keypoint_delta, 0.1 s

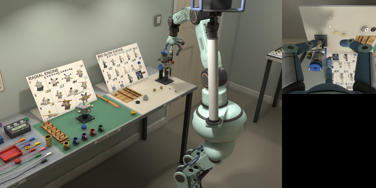R 240 795 2062, -1 100 2, -96 0 -26, 65, tips 0 -41 142, 35 20 143, -35 20 142. Base. Camera 1871, 1 48 88, 100 -2 0

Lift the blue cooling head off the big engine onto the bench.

R487471539505500500496500497t500500500i500500500m500500500 B500500500
